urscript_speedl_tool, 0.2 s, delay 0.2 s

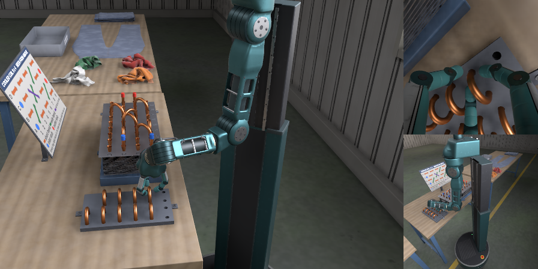R -155 829 1193, -11 97 23, 48 25 -84, 29, tips 0 -22 153, 20 12 153, -20 12 152. Base. Camera 869, 1 46 89, 100 -3 0

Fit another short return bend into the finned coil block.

speedl(in_tool([-0.002, 0.001, -0.002, 0.00, 0.00, 0.00]), a=5)
rq_move(232)
set_thumb([0.000, 0.022, 0.000])
set_index([-0.021, -0.009, 0.000])
set_middle([0.017, -0.007, 0.000])
set_base([0.000, 0.000, 0.00])
